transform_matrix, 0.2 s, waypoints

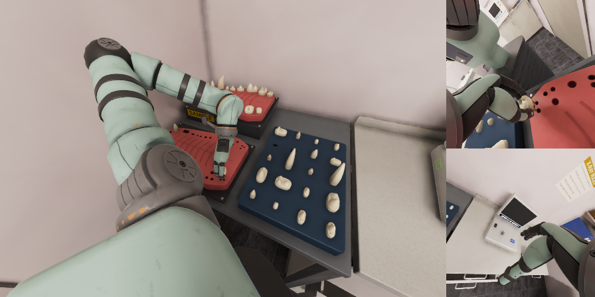R 430 -172 489, 0 0 -100, 100 0 0, 81, tips 13 -10 103, 18 89 104, 3 90 105. L 206 346 55, 0 0 -100, 65 76 0, 27, tips 13 -19 104, 20 -58 106, 5 -59 105. Base. Head 58 44. Camera 69 72 466, 33 62 -71, 85 -52 -6
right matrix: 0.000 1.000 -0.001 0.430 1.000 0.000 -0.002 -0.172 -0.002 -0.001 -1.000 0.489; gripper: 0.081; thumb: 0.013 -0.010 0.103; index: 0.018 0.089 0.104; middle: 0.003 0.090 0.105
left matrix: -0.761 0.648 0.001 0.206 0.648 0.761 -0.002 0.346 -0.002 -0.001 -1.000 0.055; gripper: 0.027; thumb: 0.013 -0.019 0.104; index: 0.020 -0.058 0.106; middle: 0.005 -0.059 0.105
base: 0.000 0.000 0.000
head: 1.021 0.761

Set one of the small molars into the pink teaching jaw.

right matrix: 0.000 1.000 0.000 0.429 1.000 0.000 -0.001 -0.172 -0.001 0.000 -1.000 0.489
left matrix: -0.760 0.650 0.002 0.205 0.650 0.760 -0.001 0.346 -0.002 0.000 -1.000 0.054; gripper: 0.012; thumb: 0.014 -0.033 0.101; index: 0.019 -0.051 0.104; middle: 0.005 -0.053 0.104
